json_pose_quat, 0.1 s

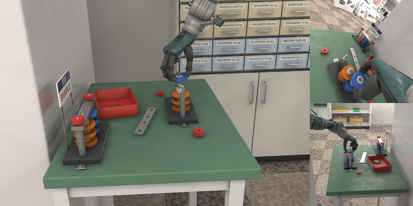R 494 -40 119, -1 0 -100, 78 62 -1, 48, tips 15 14 124, 24 77 126, 6 78 125, -10 43 56, -22 41 51. Camera 452 920 406, 12 -92 -37, -99 -12 -3
{"arm": {"position": [0.494, -0.040, 0.119], "rotation": [0.005, -0.435, -0.901, 0.005], "gripper": 0.048, "thumb": [0.015, 0.014, 0.124], "index": [0.024, 0.077, 0.126], "middle": [0.006, 0.078, 0.125], "ring": [-0.010, 0.043, 0.056], "little": [-0.022, 0.041, 0.051]}}

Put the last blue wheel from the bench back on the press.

{"arm": {"position": [0.493, -0.040, 0.119], "rotation": [0.006, -0.441, -0.898, 0.004], "gripper": 0.033, "thumb": [0.016, 0.034, 0.121], "index": [0.022, 0.067, 0.124], "middle": [0.006, 0.068, 0.123], "little": [-0.021, 0.041, 0.051]}}
